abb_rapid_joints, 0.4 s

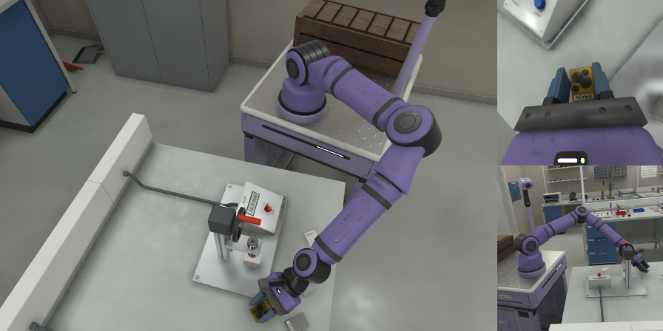R joints 122 -75 125 91 5 7 -108, 966 128 59, 69 -41 -60, -51 -86 1, 39. Camera 1185 212 1002, -53 -29 -80, -47 88 0
MoveAbsJ [121.7,-75.0,125.5,91.1,4.8,7.2,-108.0], vmax, fine, tool0;
g_MoveTo 38.7;

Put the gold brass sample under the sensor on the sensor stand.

MoveAbsJ [114.8,-75.9,119.0,92.6,13.4,22.2,-104.4], vmax, fine, tool0;
g_MoveTo 28.9;
